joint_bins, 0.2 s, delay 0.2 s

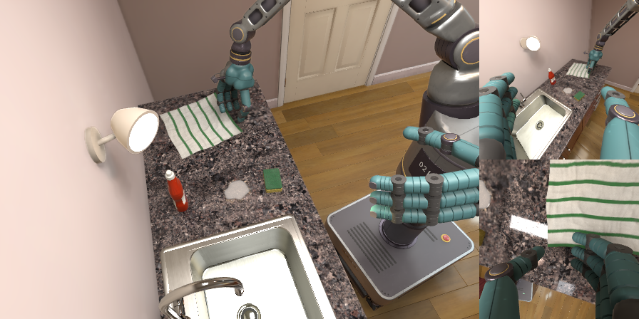R joints 25 39 -21 87 18 39 31, 666 -626 98, 22 12 -97, 9 -99 -10, 65, tips 0 -50 232, 37 43 234, 0 43 234, -37 43 234. L joints 5 -4 -9 131 70 50 -46, 591 94 540, 51 -79 -34, -86 -48 -18, 202, tips 0 120 232, 37 -117 234, 0 -117 234, -37 -117 234. Torso joints 228. Camera 1038 306 1098, -22 -55 -81, -90 44 -5

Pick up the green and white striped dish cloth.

126 129 126 127 127 127 131 62 128 136 126 128 123 126 128 123 126 128 123 126 128 128 128 128 128 128 128 255 128 128 128 128 128 128 128 128 128 128 128 128 128
